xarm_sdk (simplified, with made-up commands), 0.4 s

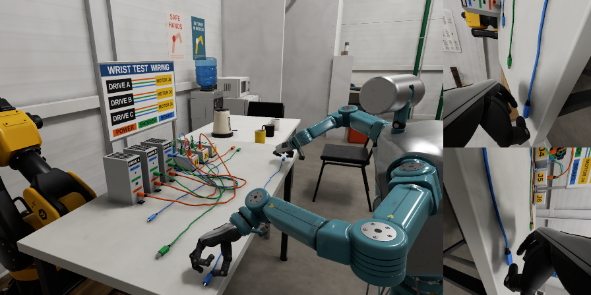R 588 -421 20, 3 -71 -71, 100 4 0, 12, tips 18 28 107, 17 66 108, 6 44 74. L 579 540 22, -4 71 -71, -100 -6 0, 12, tips 17 -28 107, 17 -66 108, 6 -43 74. Base. Camera 310 1038 530, 39 -87 -30, -92 -40 -2
right.set_servo_cartesian([587.7, -420.9, 20.1, 179.9, 45.1, 92.5])
right.set_gripper_position(108)
right.move_thumb(17.8, 27.6, 106.8)
right.move_index(17.4, 66.0, 108.0)
right.move_middle(6.2, 43.6, 73.9)
left.set_servo_cartesian([579.0, 540.2, 22.0, -179.6, 45.2, -86.3])
left.set_gripper_position(107)
left.move_thumb(17.2, -27.5, 106.8)
left.move_index(17.3, -65.9, 107.9)
left.move_middle(6.3, -43.3, 73.7)
base.move(0.0, 0.0, 0.0)

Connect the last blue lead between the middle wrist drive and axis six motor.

right.set_servo_cartesian([587.6, -420.4, 0.1, 179.9, 45.1, 92.7])
right.move_thumb(18.2, 27.6, 106.7)
right.move_index(17.4, 65.7, 108.0)
right.move_middle(6.2, 43.9, 73.5)
left.set_servo_cartesian([577.8, 540.7, 0.5, -179.6, 45.2, -86.3])
left.move_thumb(17.1, -27.5, 106.7)
left.move_index(17.2, -65.7, 107.9)
left.move_middle(6.3, -43.3, 73.9)
base.move(0.2, 0.0, 0.0)
